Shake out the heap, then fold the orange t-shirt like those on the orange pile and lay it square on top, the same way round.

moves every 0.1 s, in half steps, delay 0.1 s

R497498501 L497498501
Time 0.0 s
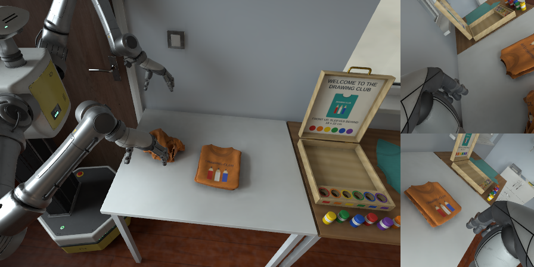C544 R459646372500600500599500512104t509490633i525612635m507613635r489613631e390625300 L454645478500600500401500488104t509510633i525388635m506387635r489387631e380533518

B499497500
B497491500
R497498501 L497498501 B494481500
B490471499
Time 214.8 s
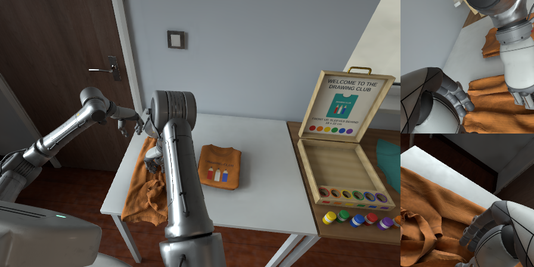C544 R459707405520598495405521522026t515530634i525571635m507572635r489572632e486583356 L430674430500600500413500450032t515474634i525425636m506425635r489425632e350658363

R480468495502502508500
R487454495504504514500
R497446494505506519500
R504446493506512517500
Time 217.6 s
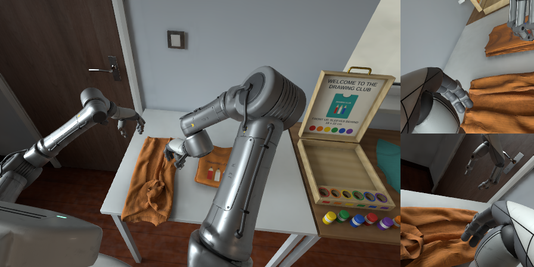C544 R480679395495600505437493577046t514520634i525582635m507582635r489582632e534560340 L430674431500600500416500445046t513480634i525418636m506418635r489418632e351659362

R502500529497532498500 L505506508500490500500
R501500533498532496500 L504508509502490501500
R504502537499532497500 L506508510502490501500
R503504541498532499500e423498517 L506510513502490501500
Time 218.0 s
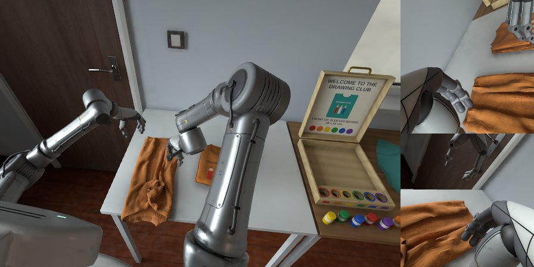C544 R480679402498600503456496590047t513519634i525582635m507583635r489583632e524559342 L431676433500600500421500439047t513481634i525418636m506418635r489418632e353660363

R505504542497532498500e409500516 L508510514500490500500
R503502546498530496500e428508516 L507512516501490498500
R502502548499530497500e473526522 L507512516501490498500
R506504550498532499500e506536525 L509512517502490501500
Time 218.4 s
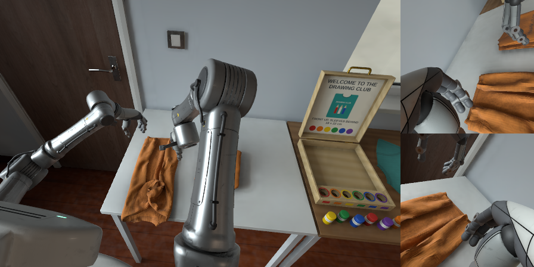C544 R481680412500600501477499597047t513519634i525582635m507583635r489583632e512560345 L432679436501600500425500434047t513481634i525418636m506418635r489417632e355662363

R505506551498530499500e529548529 L512512519502488501500
R500512563e558572536 L514518524500484500500
R495518576500500500500e577598543 L516524532500480500500
R494524582499492502500e576620545 L518526536502480501500
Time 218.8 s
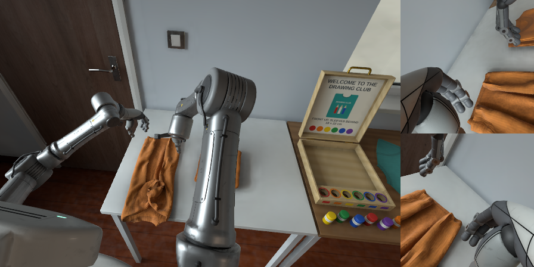C544 R481682422501600500493500600047t513519634i525582635m507583635r489583632e517568349 L434682440500600500431500428047t513481634i525418636m506418635r489417632e358663364

R490528584501492503500e551622539 L520526537502482501500
R485530581503492502500e517618538 L520528537502482501500
R479530578503492502500 L520526537503484499500
R481528572503494502500 L515524534501486498500
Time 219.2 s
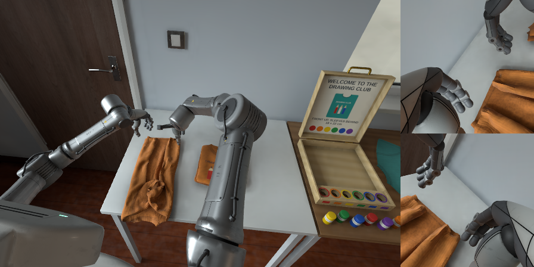C544 R478688442501600499487502599047t513519634i525582635m507583635r489583632e527596359 L438689450500600500443500418047t513481634i525418636m506418635r489417632e368664366

R483524564503494502500 L515520530500488500500
R488518548 L513514521502490501500
R492512533504496500500 L509510512502494501500
R495504516 L504504505
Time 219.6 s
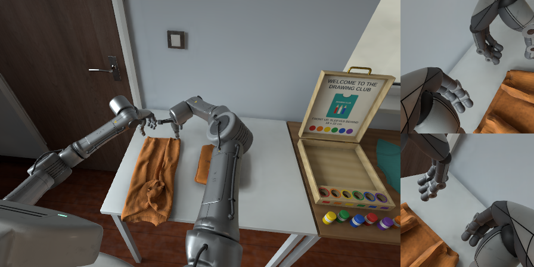C544 R476693454500600498484502599047t513519634i525582635m507583635r489583632e524608362 L441693455500600499449499414047t513481634i525418636m506418635r489417632e373663367

hold
hold
hold
hold
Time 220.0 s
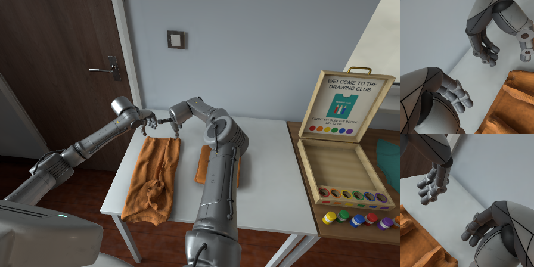C544 R475694456500600500483500598047t513519634i525582635m507583635r489583632e522611362 L441694456500600500450500414047t513481634i525418636m506418635r489417632e374664368

hold
hold
R498496496
hold
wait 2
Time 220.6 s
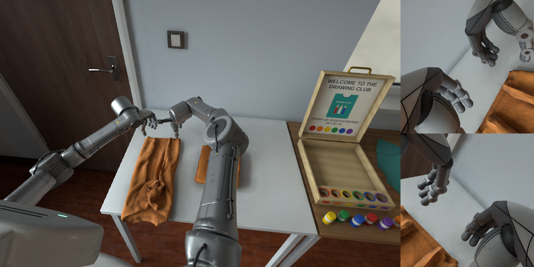C544 R475694456500600500483500598047t513519634i525582635m507583635r489583632e522611362 L441694456500600500450500414047t513481634i525418636m506418635r489417632e374664368

R501504498498500499500 L502504501
R499512502496500500500 L504512505499500502500
R497524505496500500500 L507522509496498502500
R496532507494500499500 L508530510494498503500
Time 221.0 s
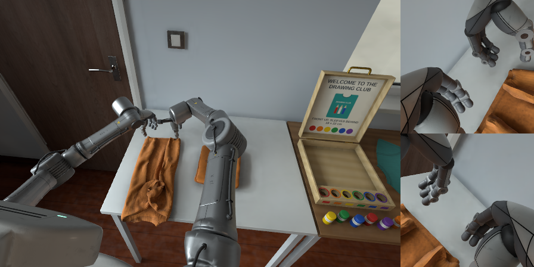C544 R475696457500600498483502598047t513519634i525582635m507583635r489583632e521613363 L442696457499600499450499414047t513481634i525418636m506418635r489417632e375664368

R498536503494500499500 L506536506
R499536502496500500500 L503536502496500502500
R501536498 L499538497
R498536496498500499500 L502534497499500502500
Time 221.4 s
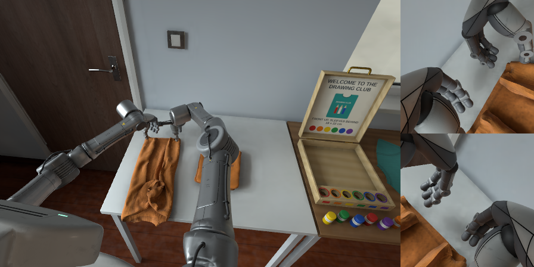C544 R474705458501600494483506598047t513519634i525582635m507583635r489583632e517623363 L443704459497600495450494413047t513481634i525418636m506418635r489417632e380664368

R500528496 L499530497499500502500
R500520496 L501518498
R502508497500500500500 L499508497
hold
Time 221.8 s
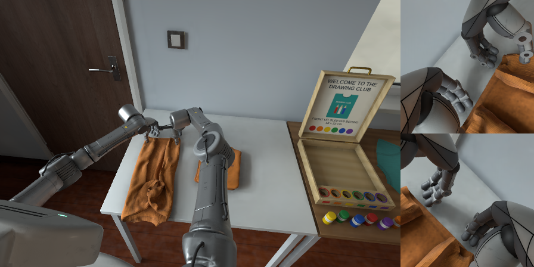C544 R474710458501600493483507598047t513519634i525582635m507583635r489583632e515628363 L443709459497600494450493413047t513481634i525418636m506418635r489417632e381666367

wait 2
L501498498
hold
R500498496 L502500497
R500500496 L500502496
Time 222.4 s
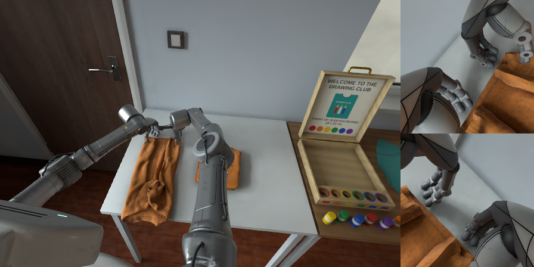C544 R474710458501600493483507598047t513519634i525582635m507583635r489583632e515628363 L443710459497600494450494413047t513481634i525418636m506418635r489417632e381666367

R500502496 L499504497
L499504497
R500500496 L499504497
R500502496 L499504497
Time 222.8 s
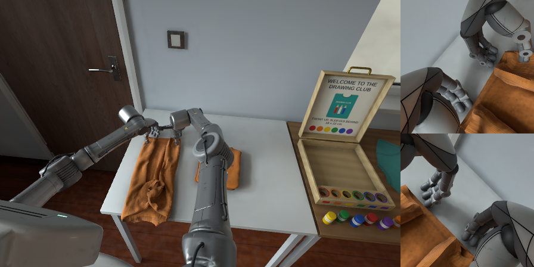C544 R474710458501600493483507598047t513519634i525582635m507582635r489583632e515628363 L442710458497600495450494413047t513481634i524418636m506418635r489417632e381666367

L499506497
hold
Li501500499
Ri500501501
Rt500502500i500499500m500499500r500498500 Lt501496500i500502500m500502500r500502500
R501500491t501505500i500496500m500495500r500495500 L499504495t501494500i500504501m500505501r500506500
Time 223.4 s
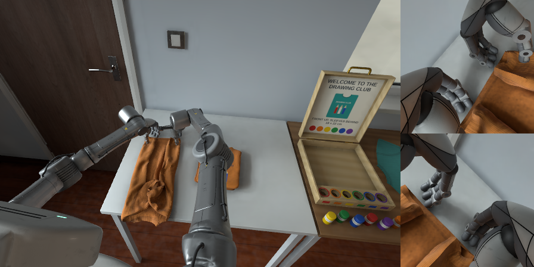C544 R474710458501600493483507598047t513519634i525582635m507582635r489583632e514629363 L442711459497600495450494413047t513481634i525418635m506418635r489417632e382667367

R502502489i500495500r500494500 L498504492
R502502489t501505500m500495500r500494500 L494504490t501495500i500505500m500505500r500506500
R502500489t501504500i500495500m500495500r500494500 L494506490t501495500i500506500m500506500r500506500
R503502488t501504500i500495500m500495500r500494500 L494504490t501496500i500507500m500506500r500506500
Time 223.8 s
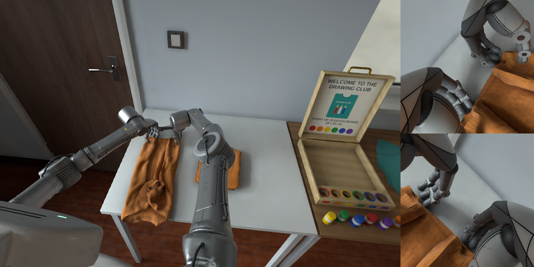C544 R474710457501600493483507598038t514524634i525578635m507577635r489577632e516628363 L442711458497600495450494413038t514475634i525420636m506423636r489424632e381667366

R503502488t501504500i500495500m500495500r500494500 L496504491t501496500m500506500r500506500
R503502488t501504500i500495500m500495500r500494500 L496504491t501496500i500507500m500506500r500506500
R500502488t501504500i500495500m500495500r500494500 L496504491t501496500i500507499m500506499r500506500
R502502489i500495500m500495500r500494500 L493504491t501496500i500507499m500506499r500506500
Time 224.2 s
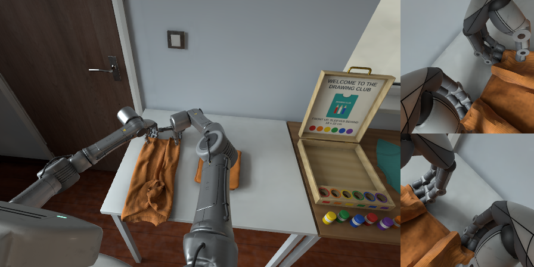C544 R475710456501600493483507598026t515530634i525572636m507570635r489568632e518625363 L441711456497600495451494413024t515470634i525428636m506431636r489432632e379668366

R502500489t501503500i500495500m500495500r500494500 L495502492t501496500i500507500m500506500r500506500
R502502489t500503500i500494500m500495500r500494500 L496502491t501497500m500505500r500506500
R502502489t500503501i500494500m500495500r500494500 L496504491t501496500i499505500m500505500r500506499
R501502487t500503501i500494500m500495500r500494500 L496504491i499507499m500506499r500506499
